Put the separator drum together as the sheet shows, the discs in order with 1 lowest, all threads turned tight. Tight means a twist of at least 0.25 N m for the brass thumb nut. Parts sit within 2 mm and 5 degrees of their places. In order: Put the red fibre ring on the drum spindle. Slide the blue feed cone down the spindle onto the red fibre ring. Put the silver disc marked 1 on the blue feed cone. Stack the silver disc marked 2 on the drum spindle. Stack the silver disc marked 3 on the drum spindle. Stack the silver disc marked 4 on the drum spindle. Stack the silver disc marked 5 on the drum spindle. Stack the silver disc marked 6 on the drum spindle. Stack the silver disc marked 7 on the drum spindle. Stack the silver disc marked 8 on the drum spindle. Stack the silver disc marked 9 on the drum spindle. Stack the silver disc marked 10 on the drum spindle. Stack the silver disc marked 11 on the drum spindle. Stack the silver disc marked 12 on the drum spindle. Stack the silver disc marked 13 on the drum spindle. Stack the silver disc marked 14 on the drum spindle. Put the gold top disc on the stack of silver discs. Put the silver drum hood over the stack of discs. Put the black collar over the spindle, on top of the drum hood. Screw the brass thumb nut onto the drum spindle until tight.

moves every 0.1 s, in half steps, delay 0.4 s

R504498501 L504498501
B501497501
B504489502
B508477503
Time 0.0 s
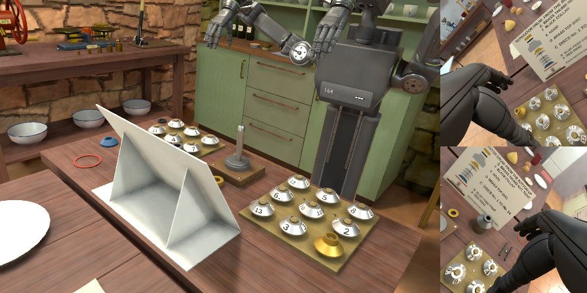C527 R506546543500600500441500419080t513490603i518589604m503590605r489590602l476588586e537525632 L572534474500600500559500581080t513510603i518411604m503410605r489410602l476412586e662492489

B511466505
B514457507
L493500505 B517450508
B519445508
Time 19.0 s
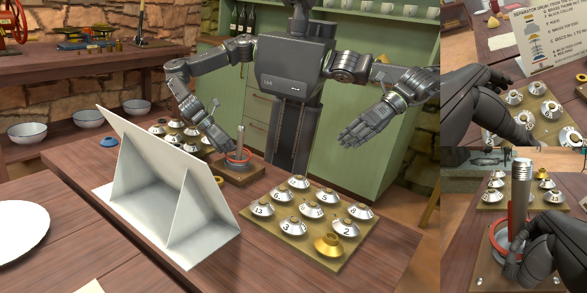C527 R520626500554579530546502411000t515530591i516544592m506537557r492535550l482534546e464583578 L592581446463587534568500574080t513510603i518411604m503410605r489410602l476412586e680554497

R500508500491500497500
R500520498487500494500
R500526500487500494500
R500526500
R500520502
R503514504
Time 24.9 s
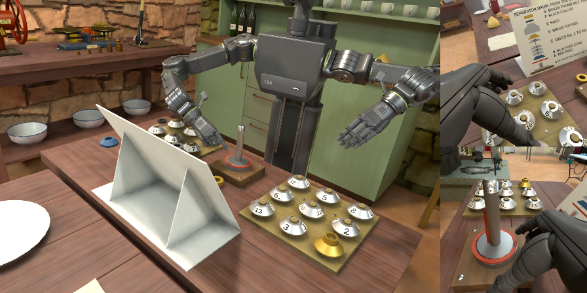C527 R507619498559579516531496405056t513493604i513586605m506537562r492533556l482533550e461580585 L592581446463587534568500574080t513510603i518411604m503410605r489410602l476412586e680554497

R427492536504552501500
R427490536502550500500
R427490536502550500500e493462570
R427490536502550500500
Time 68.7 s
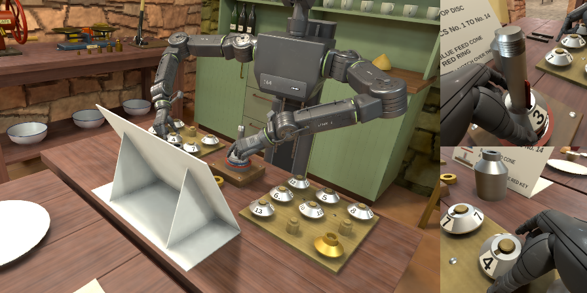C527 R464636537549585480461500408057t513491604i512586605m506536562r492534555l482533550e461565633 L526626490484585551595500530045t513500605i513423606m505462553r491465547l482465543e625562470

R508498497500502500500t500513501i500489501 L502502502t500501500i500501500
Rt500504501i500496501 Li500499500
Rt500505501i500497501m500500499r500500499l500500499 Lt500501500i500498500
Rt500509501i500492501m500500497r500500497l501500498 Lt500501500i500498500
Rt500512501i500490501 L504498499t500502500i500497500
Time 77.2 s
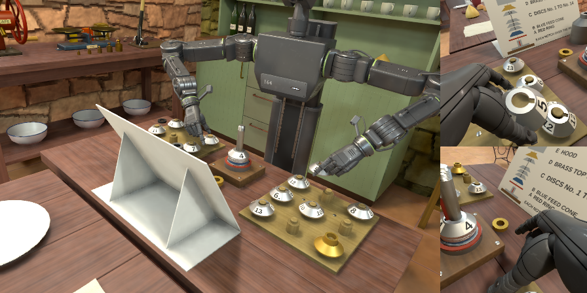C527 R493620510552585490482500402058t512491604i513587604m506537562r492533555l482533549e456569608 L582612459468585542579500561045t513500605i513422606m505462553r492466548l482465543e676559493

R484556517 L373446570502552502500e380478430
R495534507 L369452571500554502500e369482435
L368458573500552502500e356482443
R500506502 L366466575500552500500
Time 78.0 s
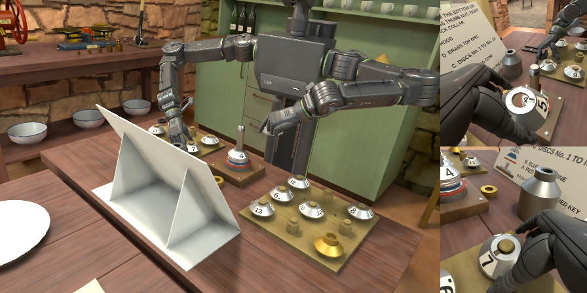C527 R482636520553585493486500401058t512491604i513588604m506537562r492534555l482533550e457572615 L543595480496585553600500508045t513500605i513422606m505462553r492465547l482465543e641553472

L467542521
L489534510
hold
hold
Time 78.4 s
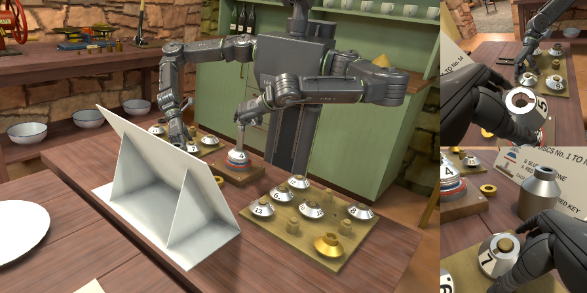C527 R482636520553585493486500401058t512491604i513588604m506537562r492534555l482533550e457572615 L526595490511585552598499481045t513500605i513422606m505462553r492465547l482465543e618555470

L502502500
hold
hold
hold
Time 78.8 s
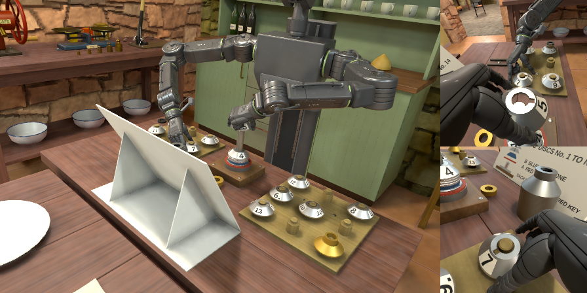C527 R482636520553585493486500401058t512491604i513588604m506537562r492534555l482533550e457572615 L525600491512585552597500478045t513500605i513422606m505462553r492465547l482465543e615557470

hold
R504498499 L504498501
R506498499 L506500499
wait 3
L502498502
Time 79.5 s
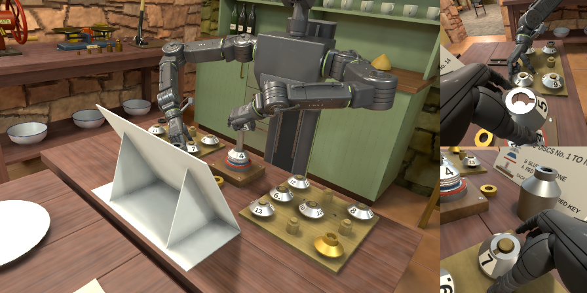C527 R482636520553585493486500401058t512491604i513588604m506537562r492534555l482533550e457572615 L525600491512585552598500478045t513500605i513422606m505462553r492465547l482465543e615557470

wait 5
L502502500500502500500
L504506497
L504512497
L504516497500502500500
L502524498
L502532498
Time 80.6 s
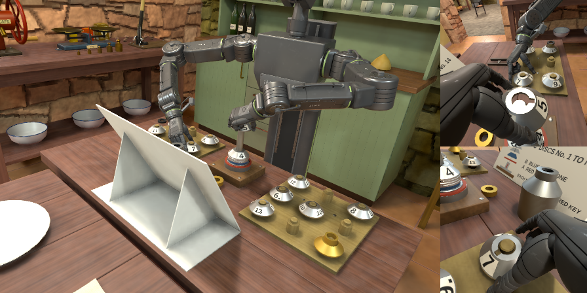C527 R482636520553585493486500401058t512491604i513588604m506537562r492534555l482533550e457572615 L525600490512585552597500477045t513500605i513422606m505462553r492465547l482465543e615557470

L502554500
L502574500
L502590502e486544504
L502594502
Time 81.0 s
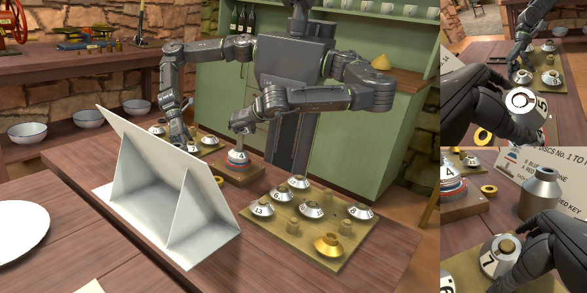C527 R482636520553585493486500401058t512491604i513588604m506537562r492534555l482533550e457572615 L525604490513585552597500476045t513500605i513422606m505462553r492465547l482465543e615560470

L502576502
L502552502
L502528502
hold
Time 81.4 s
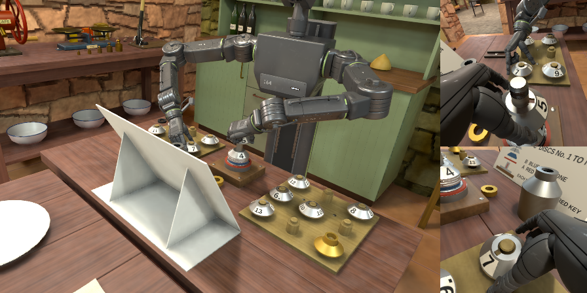C527 R482636520553585493486500401058t512491604i513588604m506537562r492534555l482533550e457572615 L525617490513585552597500476045t513500605i513422606m505462553r492465547l482465543e614566470

hold
hold
hold
hold
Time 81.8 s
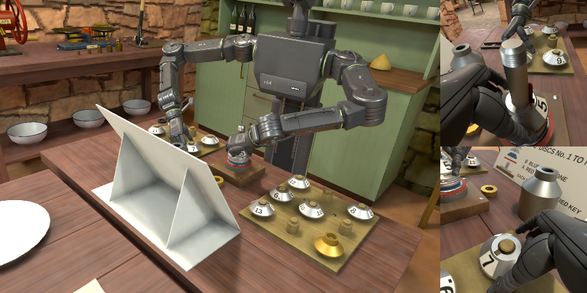C527 R482636520553585493486500401058t512491604i513588604m506537562r492534555l482533550e457572615 L525623490513585552597500476045t513500605i513422606m505462553r492465547l482465543e613570471

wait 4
Lt500493501i500508501r500499500
L502500500t500498500i500503500
Lt500501500i500499500r500501500
Lt500501500i500498500r500501500
L502500502t500501500i500498500
L502498500t500502500i500498500
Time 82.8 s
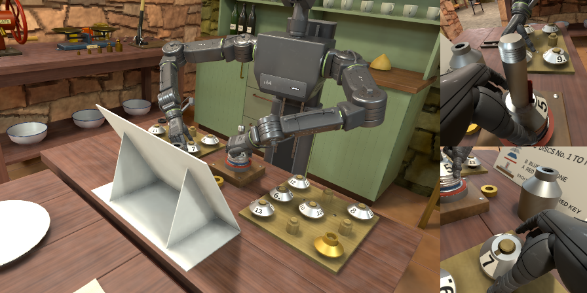C527 R482636520553585493486500401058t512491604i513588604m506537562r492534555l482533550e457572615 L525624490513585552597500476045t512500605i513422606m505462553r492464547l482465543e613570471

L500496490t500503500i500497500
L497490478t500504499i500497499m500501502r500500502l500500501
L494476464t500504499i500497499m500500505r500501505l500501503
L493462455t500504499i500495499m500500505r500501504
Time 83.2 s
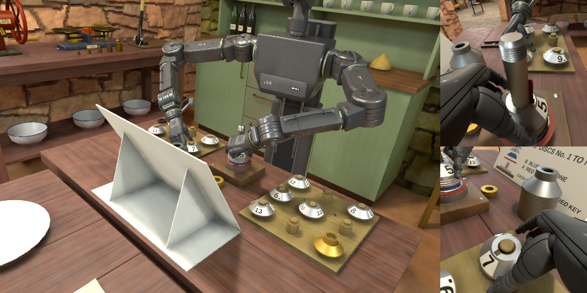C527 R482636520553585493486500401058t512491604i513588604m506537562r492534555l482533550e457572615 L525624490513585552597500476048t512502605i513419606m505462553r492465547l482465543e613570471

L501456441m500500505l501501504
L516460433498496500500i500496499m500501504r500500502l500500503
L541474423m500501504e518488497
L564488415500494502500e532492495
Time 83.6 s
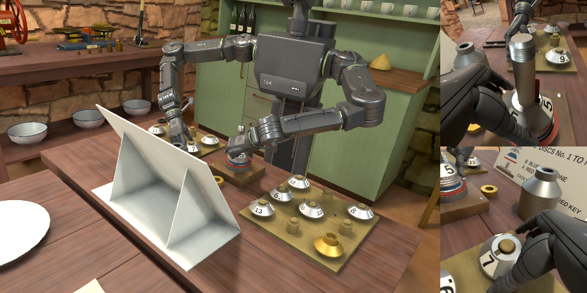C527 R482636520553585493486500401058t512491604i513588604m506537562r492534555l482533550e457572615 L524621485513585552597500476055t512507604i513417606m505463557r492466551l482466545e611569471

L582502414r500500503l501501502
L592514417500494500500
L597526422
L598536426500494500500
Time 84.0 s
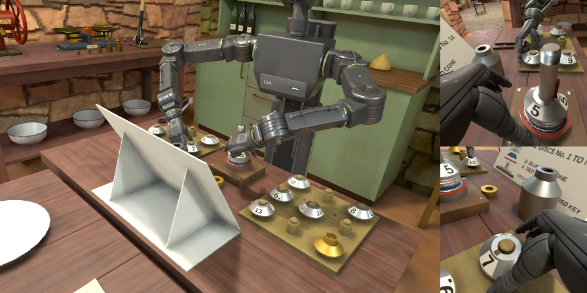C527 R482636520553585493486500401058t512491604i513588604m506537562r492534555l482533550e457572615 L527616475512585551598500478058t512509604i513413604m505464562r492466553l482466548e613567471

L597548432e535522505
L592556439500496500500e525524504
L576564452500496498500e513526506
L556568467500496498500e503530508
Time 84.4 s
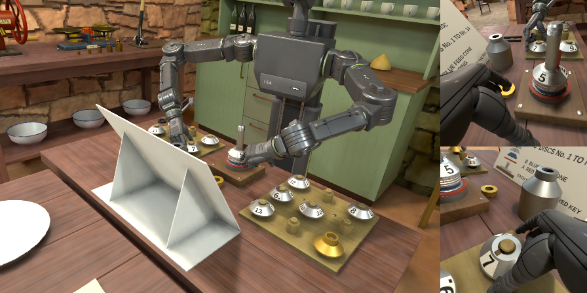C527 R482636520553585493486500401058t512491604i513588604m506537562r492534555l482533550e457572615 L540619462510585552598500481058t512509604i513413604m505464562r492466555l482467550e621569470

L533562481
L517550491
L508532499498498500500
hold
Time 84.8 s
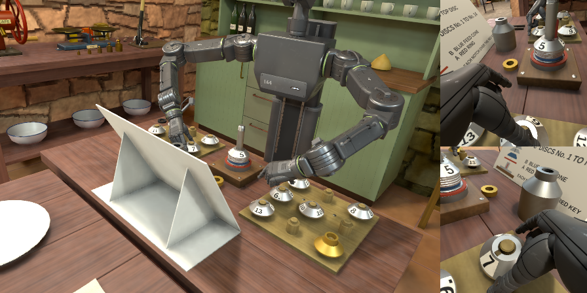C527 R482636520553585493486500401058t512491604i513588604m506537562r492534555l482533550e457572615 L554629452508585553599500484058t512509604i513413604m505464562r492466555l482467550e625573471

L502506502
hold
hold
hold
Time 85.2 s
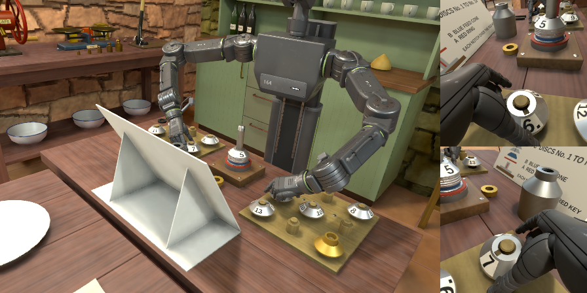C527 R482636520553585493486500401058t512491604i513588604m506537562r492534555l482533550e457572615 L557636450508585553599500484058t512509604i513413604m505464562r492466555l482467550e624576472

hold
hold
L500498502
hold
hold
L500498502
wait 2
L501498506500498500500t500494501i500504501
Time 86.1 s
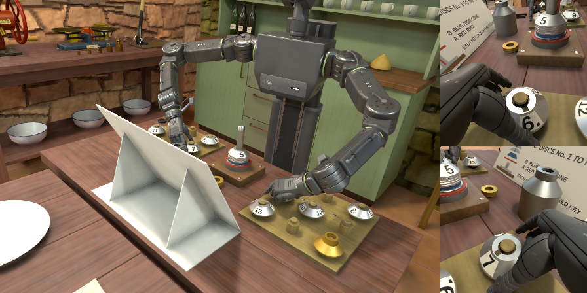C527 R482636520553585493486500401058t512491604i513588604m506537562r492534555l482533550e457572615 L556636450508585552599500485058t512509604i513413604m505464562r492466555l482467550e624576472

L501498508t500489501i500509501
L503498508t500488500i500512500
L503498506500498500500t500497501i500504501m500500499
Lt500494501i500507502m500500498r499500498l500500498
Lt501489501i501510502m500500497
Lr500500497
L502498502m500500497l501500498
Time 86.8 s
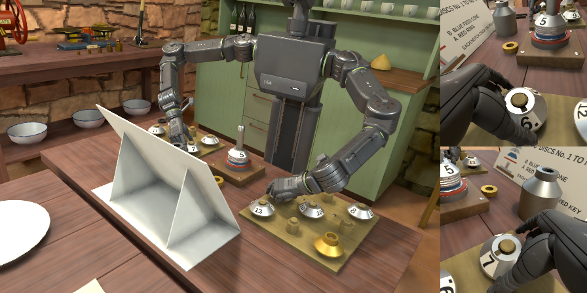C527 R482636520553585493486500401058t512491604i513588604m506537562r492534555l482533550e457572615 L556636451507585552599500486045t512500605i513421605m505464562r492466555l482467550e626576472

L502488502t500490501i500510501m500500497r500500498
L500472502r500500498l501500498
L500450502m500500497r500500498l500500498
L501432504500498500500
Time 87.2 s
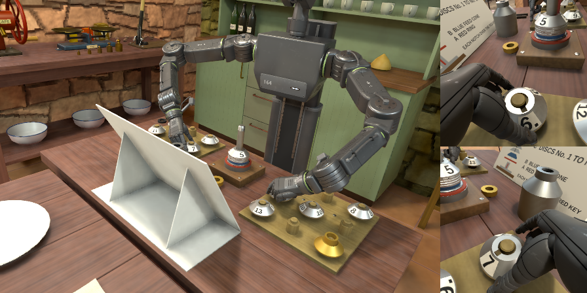C527 R482636520553585493486500401058t512491604i513588604m506537562r492534555l482533550e457572615 L556636451507585552599500486044t513499605i513422606m505464559r492466553l482467548e626576472

L498420510500486500500m500500498r500500498l500500498e538458496
L491412520500470500500e559454501
L479408536502458500500m500499498r500499498l500499498e570448505
L468404552502452502500e570448509
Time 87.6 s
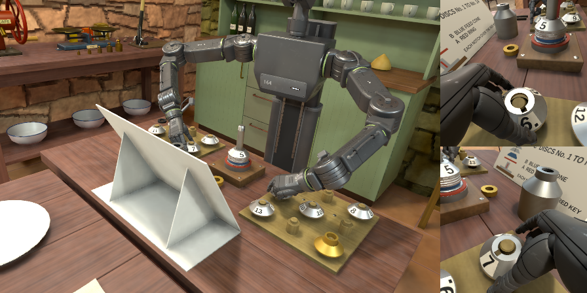C527 R482636520553585493486500401058t512491604i513588604m506537562r492534555l482533550e457572615 L556631451507585552599500486044t512499605i513422606m505464556r492466551l483467546e628573472

L457406563502450502500e558446509
L451410572500450502500e550442510
L445416579500450502500r499499499l500499500
L442422586502450502500
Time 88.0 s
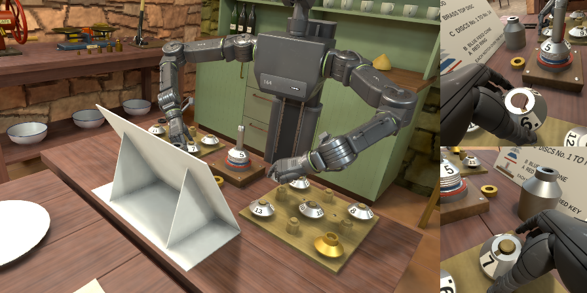C527 R482636520553585493486500401058t512491604i513588604m506537562r492534555l482533550e457572615 L554618454500585553600499502044t512499605i513422606m505463554r492466549l482466544e638565472

L439430590502450502500
L436438595502450502500
L432448598502450502500
L432462600502450502500
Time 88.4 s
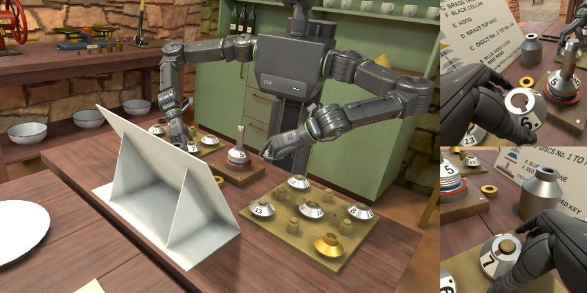C527 R482636520553585493486500401058t512491604i513588604m506537562r492534555l482533550e457572615 L546604465486585550596499529045t512499605i513422606m505463553r492465548l482466543e644556473

L439484590500450502500
L449506575501452504500e431486488
L465524548501464506500
L482536525501478506500
